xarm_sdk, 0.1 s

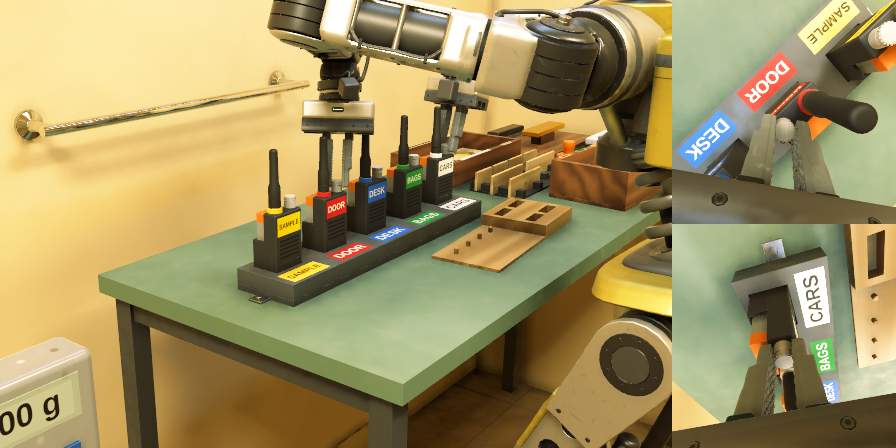R 447 -159 937, 0 29 -96, -100 -3 0, 15. L 427 170 939, -17 24 -96, 79 61 1, 15. Base. Camera -425 1123 1276, 63 -71 -31, -75 -67 0
right.set_servo_cartesian([446.6, -159.4, 937.0, -179.7, 17.0, -88.3])
right.set_gripper_position(119)
left.set_servo_cartesian([426.5, 169.7, 938.5, 179.3, -17.0, 128.0])
left.set_gripper_position(120)
base.move(0.0, 0.0, 0.0)

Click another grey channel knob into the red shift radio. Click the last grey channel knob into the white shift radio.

right.set_servo_cartesian([446.7, -159.3, 919.1, -180.1, 16.6, -88.3])
right.set_gripper_position(3)
left.set_servo_cartesian([426.6, 169.7, 919.5, 179.7, -17.0, 127.9])
left.set_gripper_position(1)
